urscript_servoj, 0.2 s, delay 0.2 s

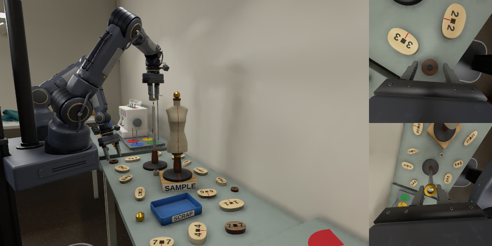R joints 2 29 28 84 -32 82 114, 484 -145 365, 0 0 -100, -99 -14 0, 31. L joints -3 56 -1 121 -54 0 -26, 369 73 37, 5 -34 -94, -99 -14 0, 66. Torso joints 528. Base. Camera -250 -1009 429, 73 66 -17, 67 -75 0
servoj([0.0339, 0.4989, 0.4944, 1.4611, -0.5560, 1.4231, 1.9926]) # right
rq_move(182) # right
servoj([-0.0463, 0.9801, -0.0102, 2.1128, -0.9512, -0.0037, -0.4458]) # left
rq_move(102) # left
set_torso([0.528])
set_base([0.000, 0.000, 0.0000])

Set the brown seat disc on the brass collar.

servoj([0.0689, 0.5283, 0.5044, 1.5335, -0.5895, 1.3341, 2.0234]) # right
rq_move(188) # right
servoj([-0.0725, 1.0446, -0.0656, 2.0861, -0.9466, -0.0628, -0.4497]) # left
rq_move(146) # left
set_base([0.000, 0.000, 0.0001])
